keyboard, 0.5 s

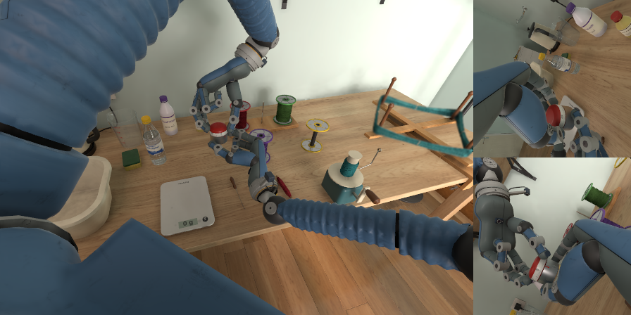R -56 475 617, -87 -14 47, 47 0 88, 34, tips 26 33 198, 27 114 200, 11 72 101, -19 69 90. L -67 423 625, -5 85 -52, 100 0 -10, 53, tips 28 -31 198, 41 -111 200, 12 -109 200, -19 -69 90. Head 30 42. Camera 644, 0 68 74, 100 0 0

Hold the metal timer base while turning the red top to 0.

R> x15 L> a2 q19 x15
